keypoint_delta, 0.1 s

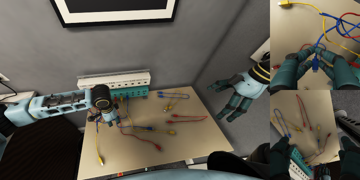R 324 329 212, -17 98 3, -20 -1 -98, 112, tips 19 -66 131, 19 66 131, -19 66 131, -19 -66 131. L -121 524 221, 1 100 1, -52 0 85, 0, tips 18 6 131, 19 -5 132, -19 -11 130, -19 14 130. Base. Camera 1449, 0 77 63, 100 0 0

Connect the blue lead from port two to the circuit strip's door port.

R500500500501500500500500500t500500500i500500500m500500500r500500500 L484478526495501497506501507t500472481i500540467m500537474r500462474 B500500500
